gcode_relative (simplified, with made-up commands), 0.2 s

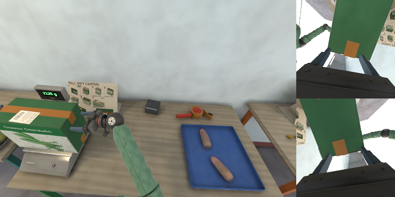R 812 54 347, 8 98 -18, -100 9 3, 90. L 839 539 347, -2 -98 -18, 100 -2 -3, 90. Base. Camera 391 -317 915, 74 2 -68, 4 -100 2

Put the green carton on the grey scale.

T1 G91 G1 X-33.7 Y-6.2 Z32.0 A-6.1 B5.7 C-7.1 S89.9
T2 G91 G1 X-33.3 Y10.3 Z32.1 A6.6 B5.1 C7.0 S90.4
M100 (base) 0.0 0.0 0.1
